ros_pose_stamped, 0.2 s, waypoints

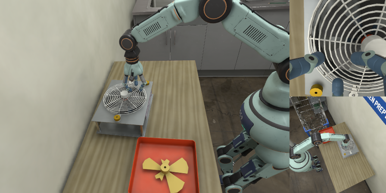R 607 -93 965, 0 0 -100, 89 -45 0, 43, tips 0 -29 146, 25 15 147, -26 15 147. Base. Camera 449 660 1563, 11 -75 -65, -99 -9 -7
pose: {position: {x: 0.6071, y: -0.0931, z: 0.9655}, orientation: {x: -0.851, y: -0.526, z: -0.001, w: 0.002}}
gripper: {position: 0.0433}
thumb: {thumb_x: 0.0000, thumb_y: -0.0295, thumb_z: 0.1465}
index: {index_x: 0.0252, index_y: 0.0150, index_z: 0.1465}
middle: {middle_x: -0.0261, middle_y: 0.0152, middle_z: 0.1466}
base: {forward: 0.0000, left: 0.0000, turn_left: 0.000}

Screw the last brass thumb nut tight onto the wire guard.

pose: {position: {x: 0.5942, y: -0.1235, z: 0.9657}, orientation: {x: -0.714, y: -0.701, z: -0.001, w: 0.002}}
gripper: {position: 0.0435}
thumb: {thumb_x: 0.0000, thumb_y: -0.0300, thumb_z: 0.1468}
index: {index_x: 0.0250, index_y: 0.0150, index_z: 0.1466}
middle: {middle_x: -0.0265, middle_y: 0.0150, middle_z: 0.1468}
base: {forward: 0.0001, left: 0.0000, turn_left: 0.000}
